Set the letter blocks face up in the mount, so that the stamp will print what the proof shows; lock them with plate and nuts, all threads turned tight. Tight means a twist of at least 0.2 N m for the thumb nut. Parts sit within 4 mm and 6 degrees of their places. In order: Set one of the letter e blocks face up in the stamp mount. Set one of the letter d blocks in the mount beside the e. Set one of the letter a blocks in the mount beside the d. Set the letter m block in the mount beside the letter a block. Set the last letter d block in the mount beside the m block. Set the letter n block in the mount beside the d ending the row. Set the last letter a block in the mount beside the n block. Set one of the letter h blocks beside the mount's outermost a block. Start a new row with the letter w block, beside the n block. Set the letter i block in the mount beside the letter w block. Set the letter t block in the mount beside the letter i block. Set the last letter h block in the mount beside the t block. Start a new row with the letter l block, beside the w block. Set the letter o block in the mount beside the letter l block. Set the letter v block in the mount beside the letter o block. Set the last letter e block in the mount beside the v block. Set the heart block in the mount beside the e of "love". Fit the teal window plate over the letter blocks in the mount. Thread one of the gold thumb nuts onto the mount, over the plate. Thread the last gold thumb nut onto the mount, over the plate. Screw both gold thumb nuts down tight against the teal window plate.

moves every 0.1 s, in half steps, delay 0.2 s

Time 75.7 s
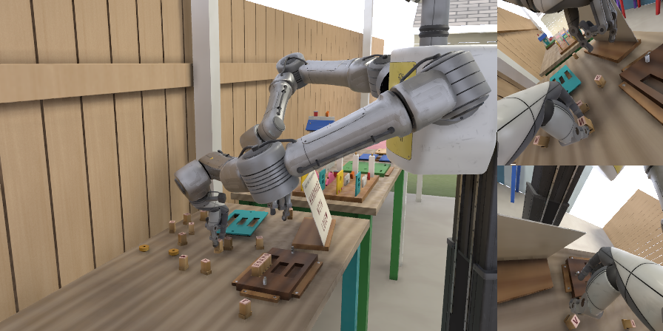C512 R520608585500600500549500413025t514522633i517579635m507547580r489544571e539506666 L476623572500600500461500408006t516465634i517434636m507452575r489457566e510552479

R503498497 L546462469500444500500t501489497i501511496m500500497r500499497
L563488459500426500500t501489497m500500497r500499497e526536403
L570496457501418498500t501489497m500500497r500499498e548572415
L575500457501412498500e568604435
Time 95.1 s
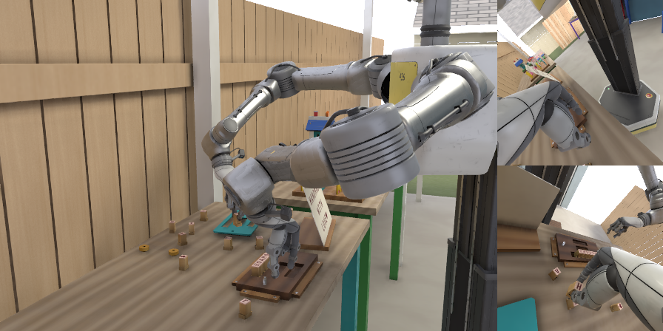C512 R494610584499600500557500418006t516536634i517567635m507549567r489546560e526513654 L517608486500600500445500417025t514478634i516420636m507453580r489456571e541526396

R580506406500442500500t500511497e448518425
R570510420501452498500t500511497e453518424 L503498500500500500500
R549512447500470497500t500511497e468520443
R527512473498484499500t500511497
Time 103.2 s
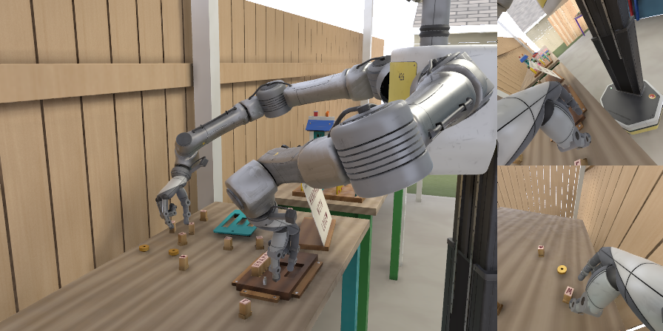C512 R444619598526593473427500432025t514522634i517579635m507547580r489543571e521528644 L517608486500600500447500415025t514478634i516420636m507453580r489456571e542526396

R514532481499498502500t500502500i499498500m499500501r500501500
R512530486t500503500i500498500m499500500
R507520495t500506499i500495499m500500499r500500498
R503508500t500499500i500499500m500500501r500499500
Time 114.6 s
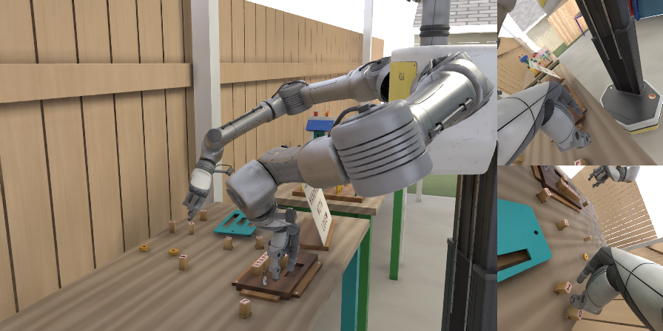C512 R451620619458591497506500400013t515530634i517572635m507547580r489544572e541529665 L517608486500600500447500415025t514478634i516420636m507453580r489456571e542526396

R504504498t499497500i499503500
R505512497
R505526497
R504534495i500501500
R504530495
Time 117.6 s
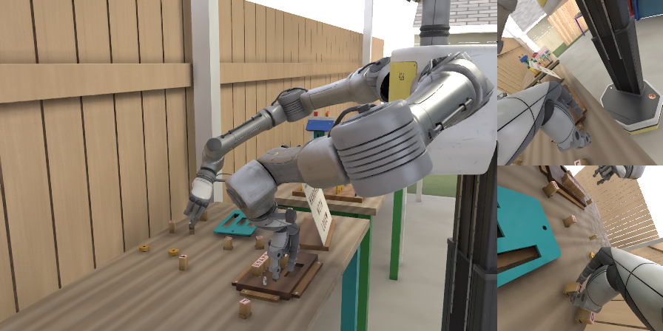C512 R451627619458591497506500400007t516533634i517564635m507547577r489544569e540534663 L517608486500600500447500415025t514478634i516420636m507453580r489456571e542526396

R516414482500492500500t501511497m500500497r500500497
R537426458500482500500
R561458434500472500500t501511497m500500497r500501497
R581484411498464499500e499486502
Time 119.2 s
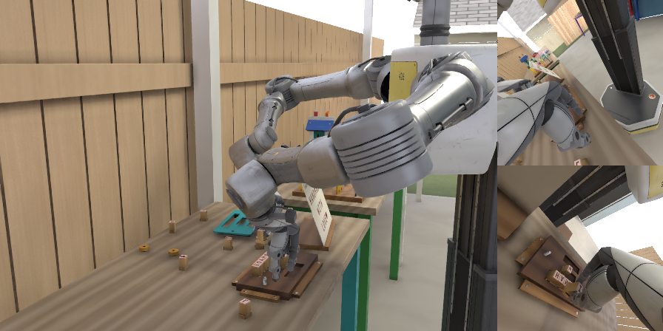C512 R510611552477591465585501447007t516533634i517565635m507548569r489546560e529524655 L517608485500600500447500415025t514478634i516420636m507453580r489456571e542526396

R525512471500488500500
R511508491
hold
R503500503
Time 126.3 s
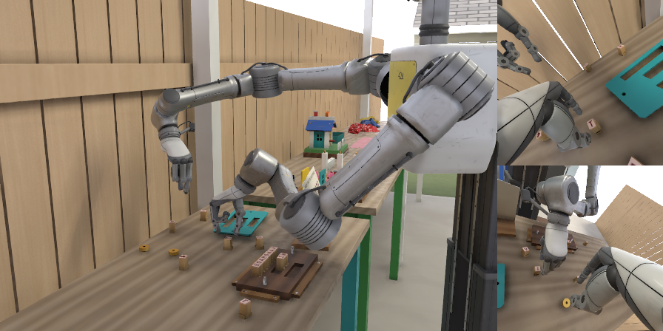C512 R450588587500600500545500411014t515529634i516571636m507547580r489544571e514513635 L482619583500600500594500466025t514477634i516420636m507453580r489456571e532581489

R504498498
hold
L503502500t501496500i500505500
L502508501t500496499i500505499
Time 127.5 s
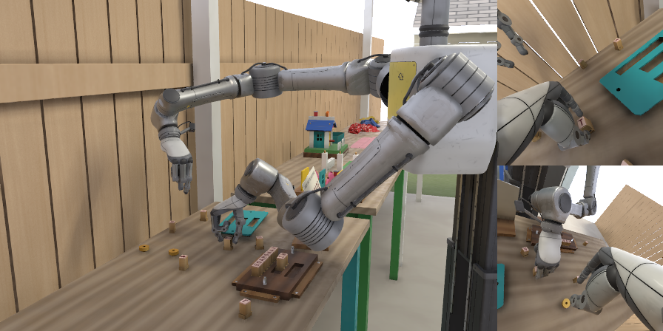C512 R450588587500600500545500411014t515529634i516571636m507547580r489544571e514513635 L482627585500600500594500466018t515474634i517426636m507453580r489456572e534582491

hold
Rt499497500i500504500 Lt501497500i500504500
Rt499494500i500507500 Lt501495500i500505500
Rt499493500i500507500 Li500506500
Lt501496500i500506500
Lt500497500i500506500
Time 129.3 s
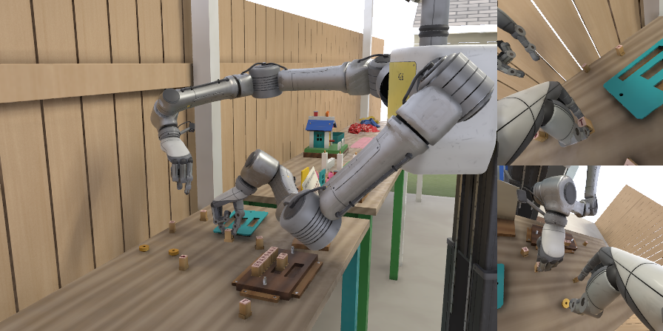C512 R450588587500600500545500411025t514522634i516579636m507548580r489544571e514513635 L483618584500600500594500466007t516467634i517436636m507453573r489456566e532581490

L581490387498504499500t501488497i502511496m500500497r500499497e529534395
L591498378498506499500t501488497m500499497r500499498e541536387
Re494498489 L594500375498506499500t501489497e549530383
L587504382498504499500t501488496r500499499e552522389
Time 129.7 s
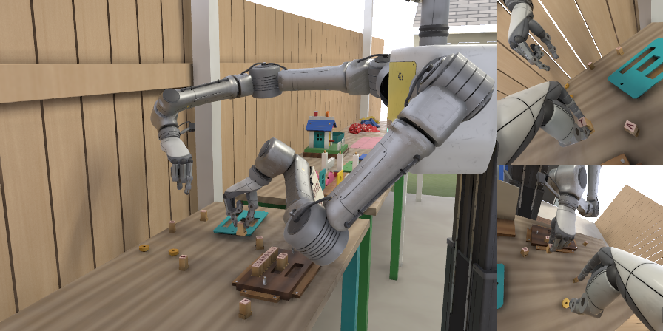C512 R450588586500600500545500411025t514522634i516579636m507548580r489544571e514513635 L497610564500600501593501464007t516467634i517436636m507453570r489455562e537588468

L577510397498504499500t501488496
L559516421497504497500t501489497
L538518451
L520514477
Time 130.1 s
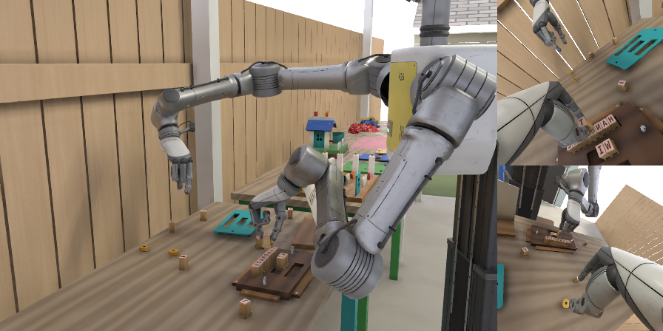C512 R450588586500600500545500411025t514522634i516579636m507548580r489544571e514512635 L512611544499600501592501461007t516467634i517436636m507452568r489454560e546591451

hold
hold
hold
hold
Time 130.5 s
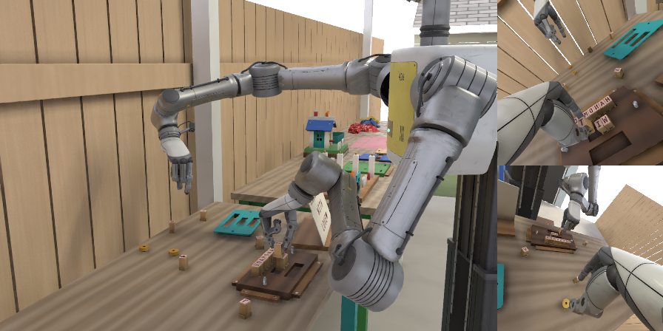C512 R450588587500600500545500411025t514522634i516579636m507548580r489544571e514512635 L517614538500600500592500460007t516467634i517436636m507452568r489454560e551592445

L503508497500500503500
L504516495502498507500
L504524495505498510500
L505528497505500510500
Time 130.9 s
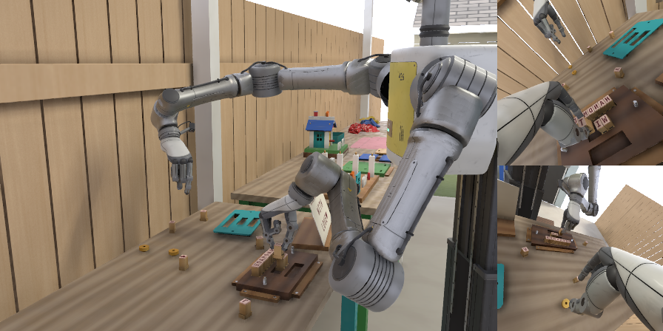C512 R450588586500600500545500411025t514522634i516579636m507548580r489544571e514512635 L517615537499600500592501460007t516467634i517436636m507452568r489454560e551592444

L504526498505500510500
L506522500503500508500
L503516500e505498491
L501514498
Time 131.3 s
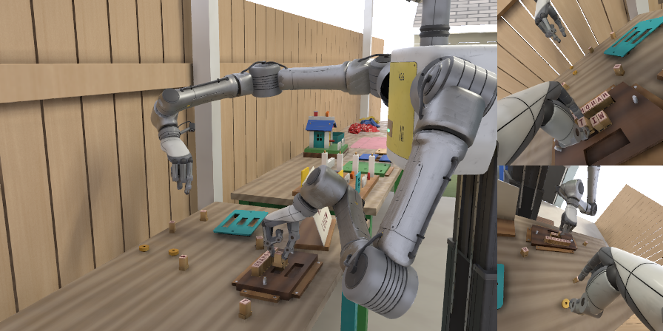C512 R450588586500600500545500411025t514522634i516579636m507548580r489544571e514512635 L517621537492600503592509461007t516467634i517436636m507452568r489454560e557594441

L504508498
L507502498
L508500497
hold
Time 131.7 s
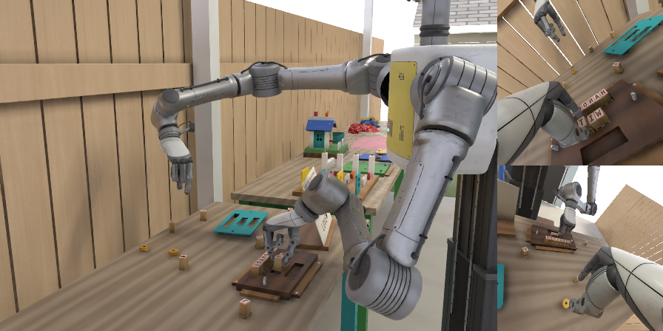C512 R450588586500600500545500411025t514522634i516579636m507548580r489544571e514512635 L518623537491600503592509461007t516467634i517436636m507452568r489454560e558594440

L501502498498500493500
L497504500495500488500
L496504505495500488500
L498504506495500490500
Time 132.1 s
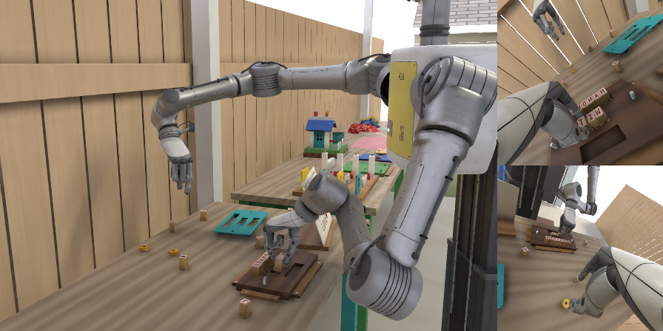C512 R450588586500600500545500411025t514522634i516579636m507548580r489544571e514512635 L518623537494600502592506461007t516467634i517435636m507452568r489454560e558594440

L500502503497500495500
L502500501
L503502500
L501504498
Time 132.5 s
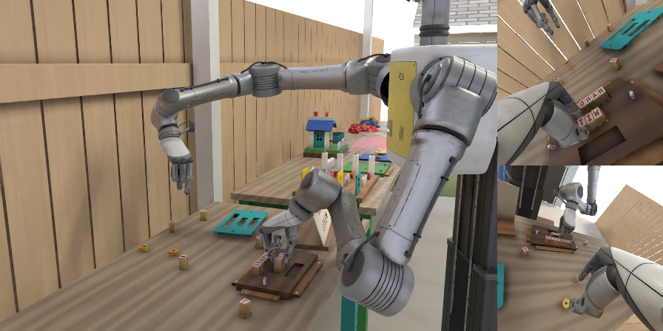C512 R450588587500600500545500411025t514522634i516579636m507548580r489544571e514512635 L517624538500600500592500461007t516467634i517435636m507452568r489454560e555594443

hold
hold
hold
R501484498 Lt501494499i501506499
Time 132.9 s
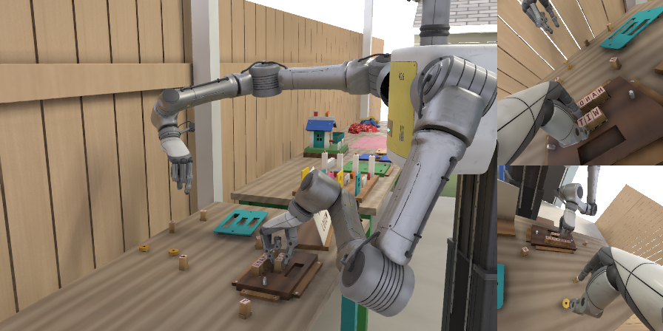C512 R450588586500600500545500411025t514522634i516579636m507548580r489544571e514512635 L517625538500600499592500461007t516467634i517436636m507452568r489454560e555594443

R501462498 L503496500t500499500i500501500
R504426498 Lt500501500i500499500
R504396498e505446504 L504498498
R504388498e503444500 L505498497t500501500i500499500
R503398497e504452495 L507496495
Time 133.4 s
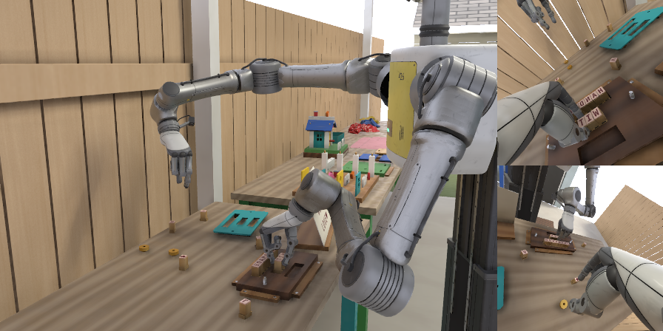C512 R450581587500600500545500411025t514522634i516579636m507548580r489544571e514508636 L517625538500600500592500461009t515468634i517434636m507452568r489454560e555594443

R503434497 L505484497t499503499i499496499
R504468498501502498500 L501466498
R507494501500506497500 L500436500t500502500e468488512
R516498506500514500500 L500416494500502500500t500500501i500497500m500501505r500502505e458480511
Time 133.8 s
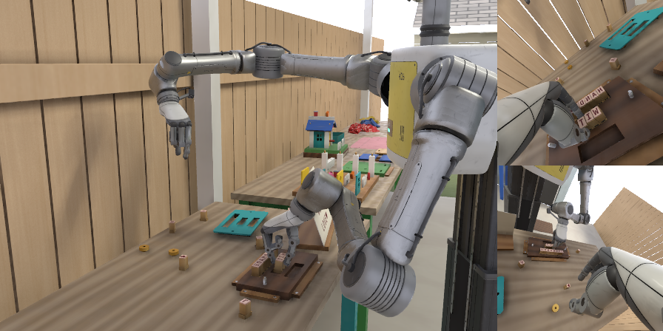C512 R450561586499600500545500411025t514522634i516579636m507548580r489544571e516497638 L518623537500600500592500461013t515470634i517431635m507452568r489454560e555594443

R539498519500536500500 L496430478500510500500i500499500r500501506
R564496533500560500500e582464601 L489460455500522500500t500499500m499501508r500501506
R581496547499580502500e609450615 L478482428500538500500r500501506
R586496554499590502500 L470492401500550500500m499499504
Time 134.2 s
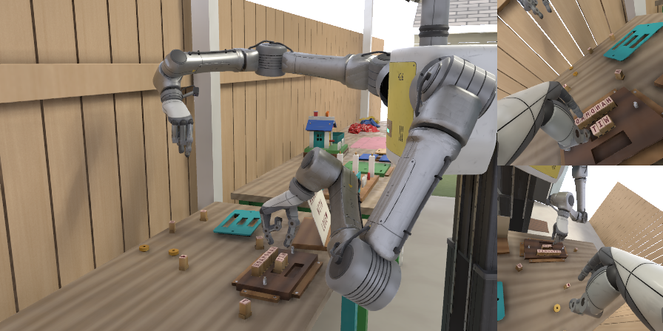C512 R455561589500600501528501404025t514522634i516579636m507548580r489544571e525493650 L517609535500600500590500457014t515471634i516428635m507453572r489455565e549588439

R575498563500596500500 L464498383500558500500m500500502r500501503
R560498568500596500500 L461500378500560500500m500500502
R539498580499594502500e602458547 L460500379501560498500m500500502
R521498588497594500500 L460498385501558498500m500500502
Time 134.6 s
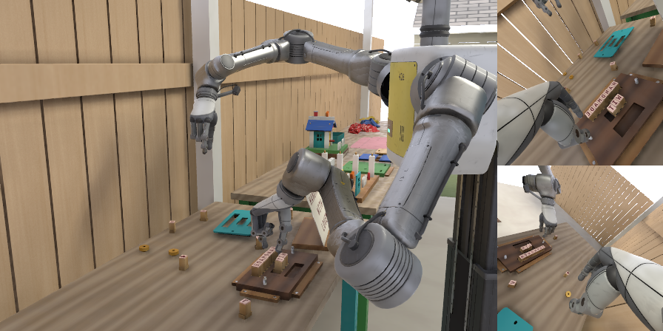C512 R469560600500600501472501404025t514522634i516579636m507548580r489544571e545484666 L511608518500600499573499431014t515470634i516428635m507453577r489457570e550574416

R502498598497594500500 L462496395503552500500
R484500612499594502500 L467498407503546500500
R465504624502596501500 L476498434501532498500
R450510632502596501500 L486498464500516500500
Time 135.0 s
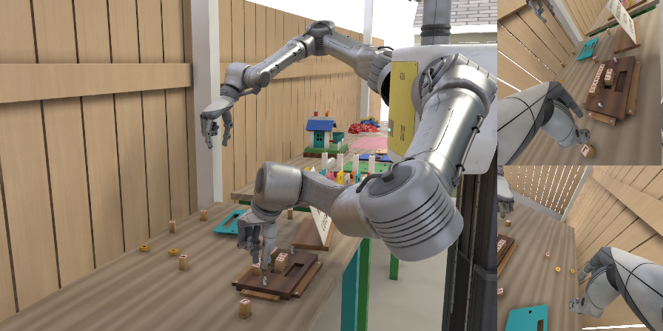C512 R474560617501600500419501442025t514522634i516579636m507548580r489544571e565479675 L504608495500600499539499408013t515470634i516428635m507454579r489457571e552543394

R443534626502590501500 L495498485500506500500e490474499
R445560611502576501500e453532490 Le493488502
R461590580503554500500e444540488
R479606545503530500500
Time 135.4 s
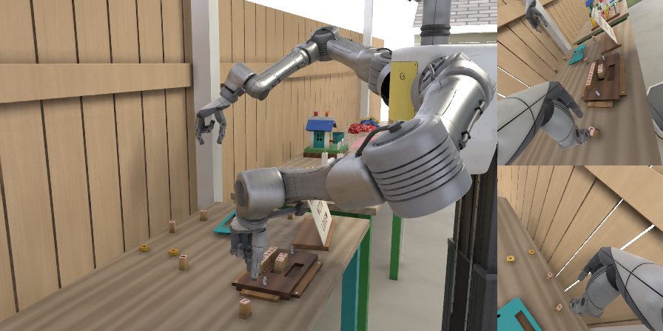C512 R465563643500600499400500504025t514522634i516579636m507548580r489544571e567484678 L500608485499600500524500403013t515470634i516428635m507454579r489457571e551530391

R494616519503514503500
R500616506
R502618501
R500616500e462572488
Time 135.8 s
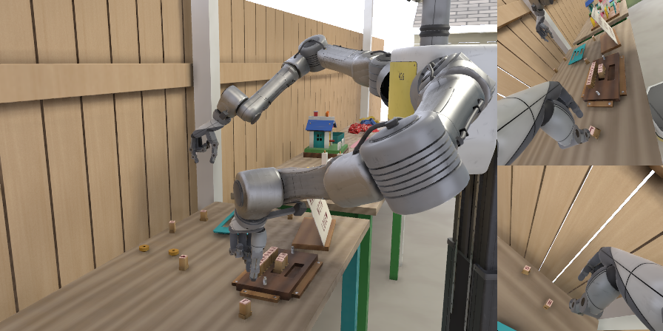C512 R459587654500600499405500530025t514522634i516579636m507548580r489544571e557497676 L500608485500600500524500403013t515470634i516428635m507454579r489457571e551530391

R502614501
R501604498
R503576500500500500500
R503544500
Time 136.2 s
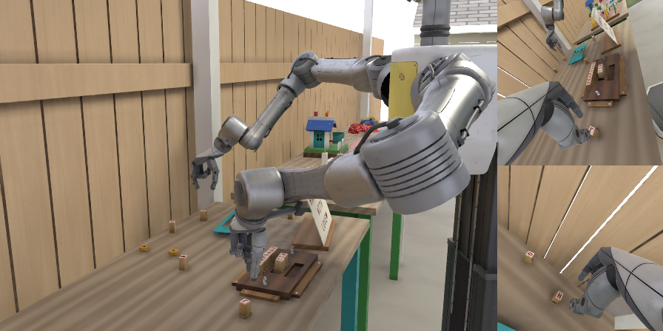C512 R459608654500600500405500530025t514522634i516579636m507548580r489544571e552507675 L500608485500600500524500403013t515470634i516428635m507454579r489457571e551530391

R503518500
hold
hold
hold
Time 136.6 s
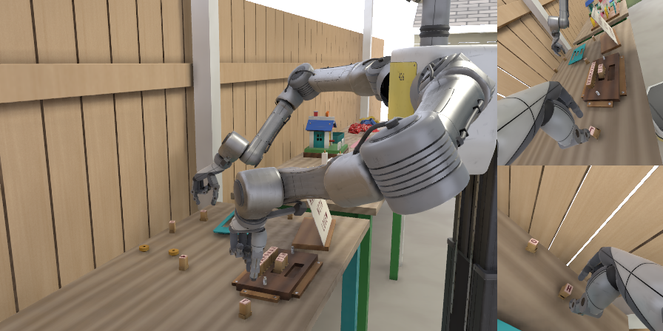C512 R459619654500600500405500530025t514522634i516579636m507548580r489544571e551516674 L500608485500600500524500403013t515470634i516428635m507454579r489457571e551530391

hold
hold
R500498500 L503500500
hold
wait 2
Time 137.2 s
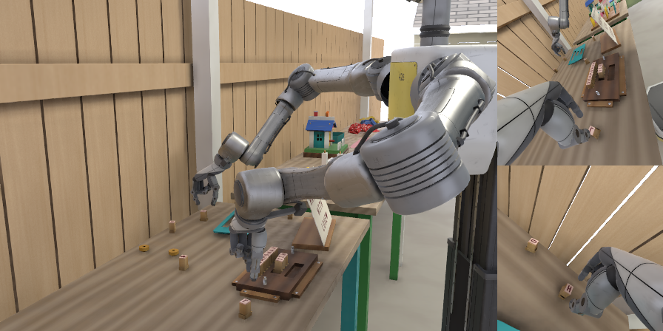C512 R459619654500600500405500530025t514522634i516579636m507548580r489544571e550516674 L500608485500600500524500403013t515470634i516428635m507454579r489457571e551530391

R500504497t501503500i500496500
R498512496i500496499
R497526492t501507499i501492498m500500498r500500499
R494532489t500502500i500499500m500499500r500500501
R497530492t500501500i500499500
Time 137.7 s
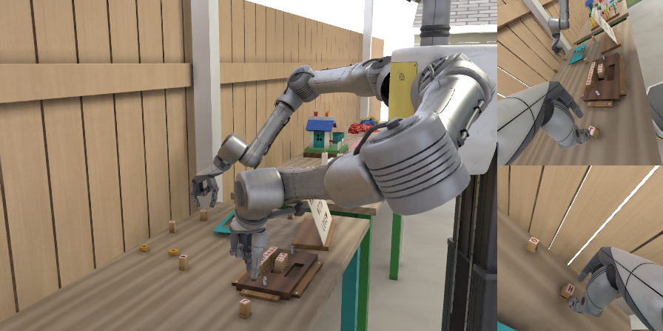C512 R458622654500600500405500530019t515526634i517574635m507547580r489544571e549519673 L500608485500600500524500403013t515470634i516428635m507454579r489457571e551530391

R501520496t500504499i500496499m500500499r500500499
R503508500t500499500i499500500m500501500r500500499
Rt500503500i500498500m500500499
R501498498t500498501i500503501m500500501r500500501
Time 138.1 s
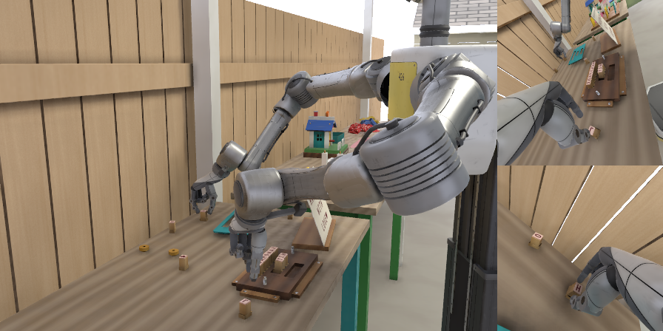C512 R457627653500600500405500530014t515529633i517571634m507547579r489544571e548522672 L500608485500600500524500403013t515470634i516428635m507454579r489457571e551530391

hold
Rt500500501i500500501 Lt500503500i500498500
Rt501504500i500496500 Lt499506500i500494500
Rt501505500i500495500 Lt499507500i500493500
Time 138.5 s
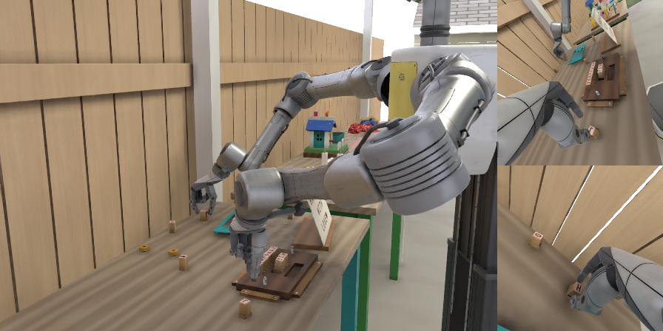C512 R457627653500600500405500530017t515527634i517574635m507547580r489544571e548523672 L500608485500600500524500403014t515471634i516428635m507454579r489457571e551530391

Rt501505500i500494500
Rt501504500i500495500
Rt501504500i500494500
Rt500501500i500498500
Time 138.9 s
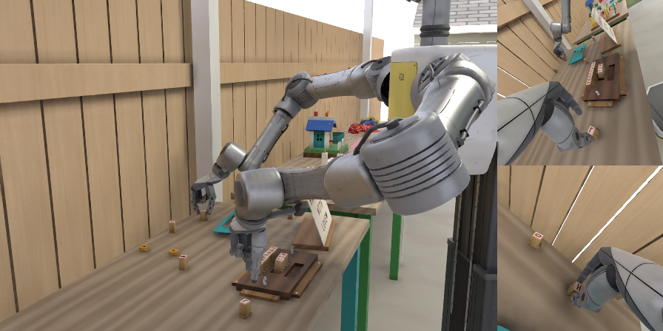C512 R457627653500600500405500530009t516533634i517568636m507547580r489544571e548523672 L500608485500600500524500403024t514477634i516421635m507453580r489457571e551530391

Rt500504498i500494498r500500499
Rt501509497i502490496m500500497r500500497
Rt501512496i502489496
R503496500t501512497m500500496r500500497
R503482500t501511497m500500497r500500497e496486499
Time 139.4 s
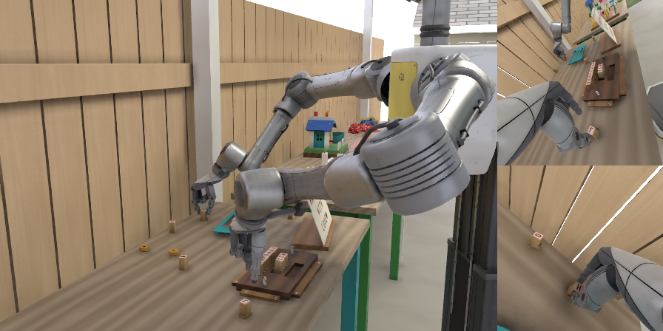C512 R457627653500600500405500530006t516534634i517565635m507547578r489544569e548523672 L500608485500600500524500403025t514478634i516421635m507453580r489457571e551530391

R503464497t501511497m500500497r500500497e499470502
R505434491t501511497m500500497r500500497e499448504
R513414479t501511497m500500497r500501497e508438509
R526428449t501511497m500500497r500501497
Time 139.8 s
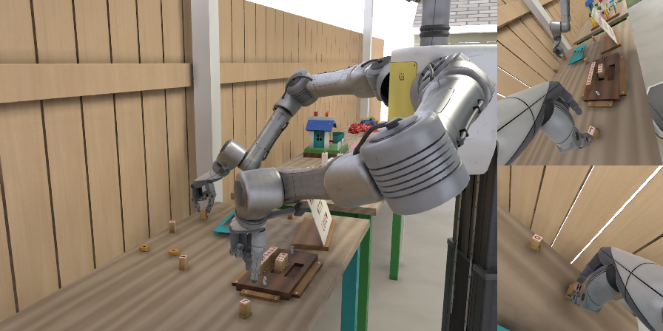C512 R457624652500600500405500530006t516534634i517565635m507547575r489544566e548520672 L500608485500600500524500403025t514478634i516421635m507453580r489457571e551530391

R541460417500502500500t501511497m500500497r500501497
R554486390501504498500t501511497m500500497r500501498
R562496376t501511497m500501497e474514485
R564500367498504499500t501511497r500502499e466520478
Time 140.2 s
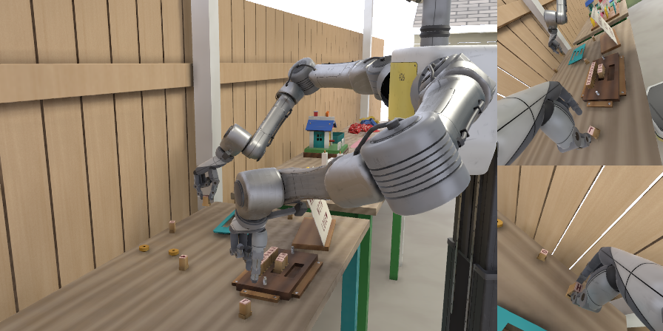C512 R463610640499600500405499531006t516534634i517565635m507547570r489545562e550512674 L500608485500600500524500403025t514478634i516421635m507453580r489457571e551530391

R565500365e457528470
R565500365500504500500e446530461
R567500367
R567500367500502497500
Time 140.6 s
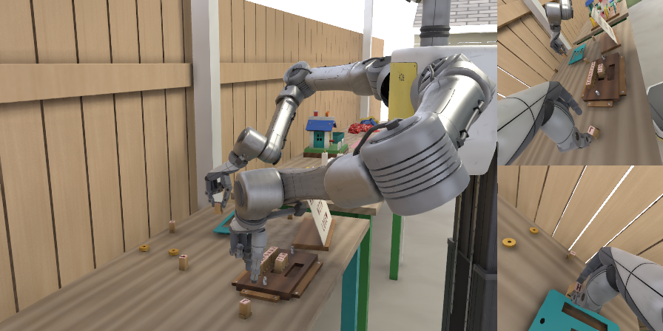C512 R475610617500600500406500534007t516534634i517565635m507548568r489547560e545515671 L500608485500600500524500403025t514478634i516421635m507453580r489457571e551530391

R567500367500504497500e430552428
R564500367e427554414
R564500367500502500500e427556398
R565500368500504500500e434562391
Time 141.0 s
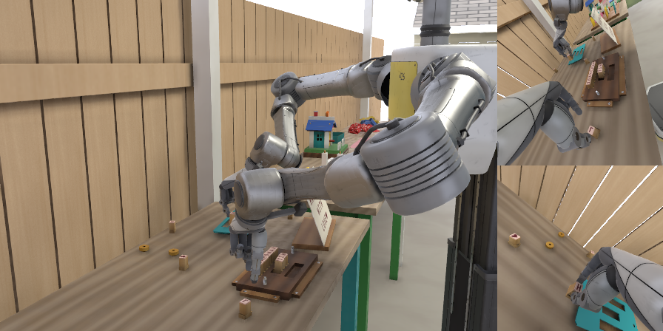C512 R488610589500600500407500536007t516534634i517565635m507548568r489547560e533524659 L500608485500600500524500403025t514478634i516421635m507453580r489457571e551530391

R567500370e441564379
R567500370500504497500e449562370
R563500371e462560365
R558506383500502500500e475558371
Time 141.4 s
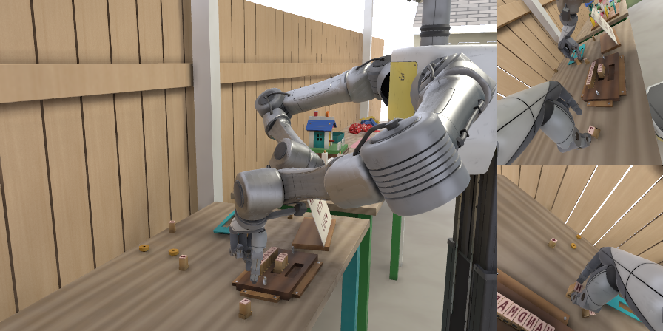C512 R501611562499600500408499538007t516534634i517565635m507548568r489547560e519537637 L500608485500600500524500403025t514478634i516421635m507453580r489457571e551530391

R551512403500502500500e490552390
R534514437e500536428
R519514466e502520462
R508510491
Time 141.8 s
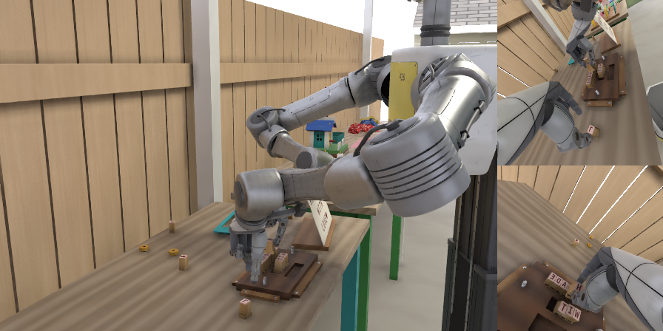C512 R514612536500600501408500540007t516534634i517565635m507548568r489547560e514551607 L500608485500600500524500403025t514478634i516421635m507453580r489457571e551530391

hold
hold
hold
R503498500
